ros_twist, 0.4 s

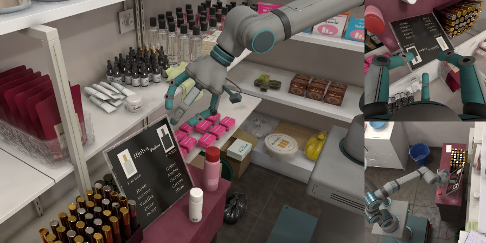R 498 384 285, 40 38 -83, 60 58 55, 68, tips 0 -44 178, 38 22 179, -38 22 179. Camera 109 987 741, 44 -70 -55, -84 -54 1

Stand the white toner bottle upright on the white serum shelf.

twist: {linear: {x: -0.167, y: 0.066, z: -0.156}, angular: {x: 0.03, y: -0.03, z: 0.29}}
gripper: {position: 0.068}
thumb: {thumb_x: 0.000, thumb_y: 0.000, thumb_z: 0.000}
index: {index_x: 0.000, index_y: 0.000, index_z: 0.000}
middle: {middle_x: 0.000, middle_y: 0.000, middle_z: 0.000}
